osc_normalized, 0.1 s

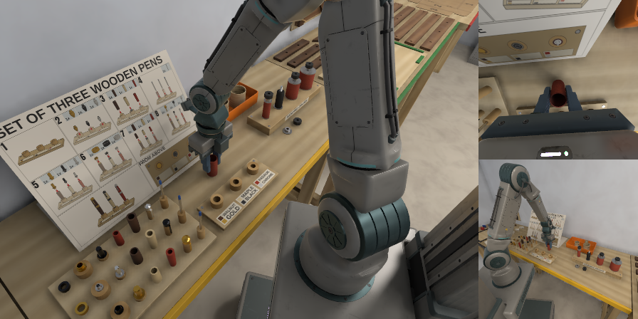R 384 -198 901, 1 -1 -100, -44 -90 0, 29. Base. Camera 217 312 1495, 12 -67 -73, -97 -23 5

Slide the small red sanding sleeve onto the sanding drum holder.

[-0.045, -0.096, 0.094, 0.000, 0.000, 0.000, 0.52, 0.000, 0.000, 0.000]
